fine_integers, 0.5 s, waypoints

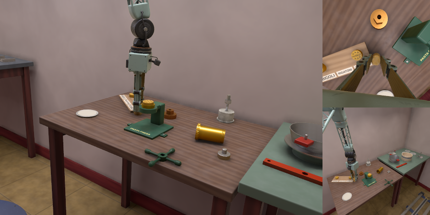R 560 -479 805, 0 1 -100, -93 -36 0, 36. Camera -471 -1132 1198, 84 44 -31, 48 -87 7
55969,-47879,80453,-25840,17801,75,3619

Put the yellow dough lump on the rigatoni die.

55873,-47992,82951,-25840,17804,49,3372
